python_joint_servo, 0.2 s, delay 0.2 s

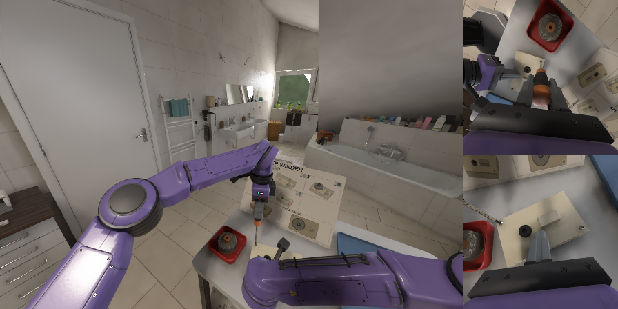R joints 107 18 69 116 24 108 86, 487 -40 56, 65 -21 -73, -32 -95 -1, 0. L joints 119 8 72 59 83 114 103, 569 27 210, 0 0 -100, 100 5 0, 29. Torso joints 686. Base. Camera 138 21 590, 90 21 -38, 23 -97 0
right.servo_j([1.860, 0.323, 1.204, 2.033, 0.423, 1.879, 1.499])
right.gripper.move(0.000)
left.servo_j([2.068, 0.135, 1.254, 1.036, 1.454, 1.998, 1.797])
left.gripper.move(0.029)
torso.move(0.686)
base.move(0.000, 0.000, 0.000)

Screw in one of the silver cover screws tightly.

right.servo_j([1.840, 0.325, 1.197, 2.020, 0.428, 1.864, 1.498])
left.servo_j([2.058, 0.139, 1.251, 1.047, 1.458, 1.974, 1.555])
left.gripper.move(0.000)
